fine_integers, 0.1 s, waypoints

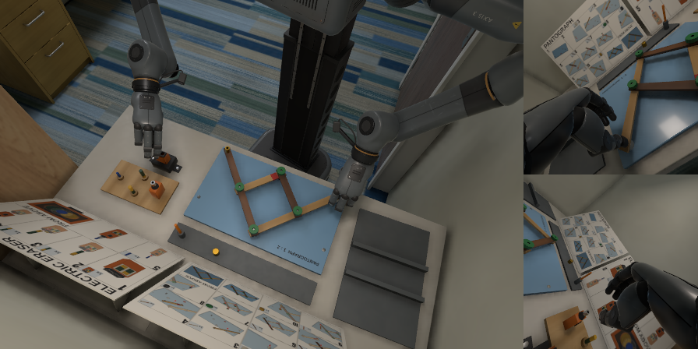R 534 -111 990, 46 11 -88, 58 72 39, 30, tips 17 23 123, 26 70 124, 6 70 124, -13 40 67. L 316 334 892, 0 1 -100, -98 -21 0, 26, tips 17 -26 123, 25 -68 124, 6 -68 125, -13 -40 66. Base. Camera 748 364 1696, -40 -26 -88, -58 81 3
53406,-11115,99013,9790,25226,3855,3019,1705,2344,12325,2562,6994,12438,560,7030,12414,-1309,4013,6708,31626,33354,89207,-24435,19711,107,2582,1659,-2571,12323,2541,-6773,12445,560,-6833,12485,-1310,-4013,6630,0,0,0

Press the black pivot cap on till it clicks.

53396,-11121,99016,9789,25224,3856,3054,1710,2295,12330,2555,7015,12442,560,7050,12420,-1305,4036,6655,31793,33421,88746,-24410,19716,-21,2572,1673,-2539,12327,2566,-6778,12444,560,-6854,12483,-1337,-4062,6524,4,6,-7
